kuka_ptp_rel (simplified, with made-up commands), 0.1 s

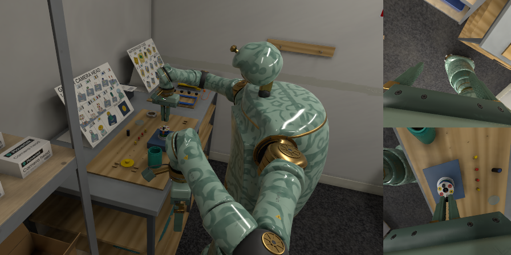R joints 78 62 -56 122 142 -138 37, 415 -291 999, 0 0 -100, 96 -29 0, 8. L joints 109 70 -85 138 143 -119 109, 341 270 1021, 0 0 -100, -1 -100 0, 110. Torso joints 285. Base. Camera 359 801 1586, -5 -87 -50, -100 2 8

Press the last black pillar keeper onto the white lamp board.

R: PTP_REL {A1 -1.14, A2 0.35, A3 0.46, A4 0.30, A5 -1.10, A6 0.72, A7 -0.81}
R: GRIP(0.0)
L: PTP_REL {A1 0.08, A2 -0.03, A3 0.00, A4 0.12, A5 0.06, A6 -0.01, A7 0.15}
